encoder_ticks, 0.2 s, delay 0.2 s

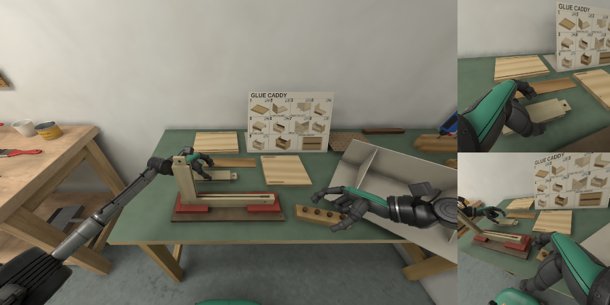R joints -37 50 30 122 99 -58 11, 333 -272 133, -15 74 -66, 99 9 -13, 78, tips 15 0 124, 23 94 125, 6 93 125, -10 41 66, -22 39 60. L joints 29 32 -36 88 53 -43 38, 562 81 55, 1 -65 -76, -100 -1 0, 61, tips 15 -9 125, 24 -85 125, 7 -85 125, -10 -40 66, -21 -39 59. Torso joints 342. Base. Head 0 39. Camera 103 0 558, 75 0 -66, 0 -100 0
1626,2620,2389,3436,3170,1385,2179,78,15,0,124,23,94,125,6,93,125,-10,41,66,-22,39,60,2378,2408,1639,3051,2653,1564,2480,61,15,-9,125,24,-85,125,7,-85,125,-10,-40,66,-21,-39,59,342,0,0,2048,2049,2491

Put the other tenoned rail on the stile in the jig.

1626,2620,2389,3436,3170,1385,2179,78,15,0,124,23,95,125,6,93,125,-10,41,67,-21,39,59,2379,2389,1628,3005,2664,1592,2446,61,15,-9,125,24,-85,125,7,-85,125,-10,-40,65,-21,-39,60,342,0,0,2048,2050,2491
